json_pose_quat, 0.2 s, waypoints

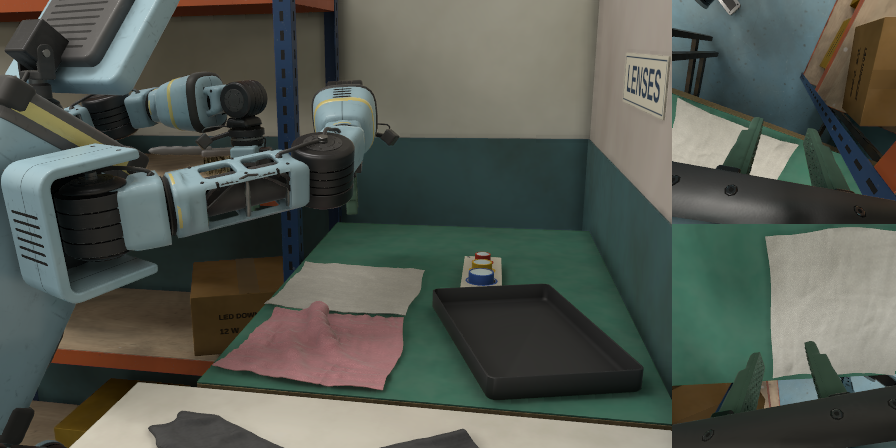R 644 -230 937, 3 -4 -100, -79 -61 0, 45. L 519 -74 941, 1 -2 -100, 80 61 0, 45. Base. Camera -398 -1089 1245, 73 63 -25, 65 -76 -2
{"right": {"position": [0.644, -0.230, 0.937], "rotation": [0.012, 0.896, -0.443, 0.021], "gripper": 0.045}, "left": {"position": [0.519, -0.074, 0.941], "rotation": [0.011, 0.444, 0.896, -0.006], "gripper": 0.045}, "base": [0.000, 0.000, 0.000]}

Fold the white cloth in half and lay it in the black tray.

{"right": {"position": [0.643, -0.231, 0.938], "rotation": [0.012, 0.897, -0.442, 0.022]}, "left": {"position": [0.519, -0.074, 0.940]}, "base": [0.000, 0.000, -0.001]}
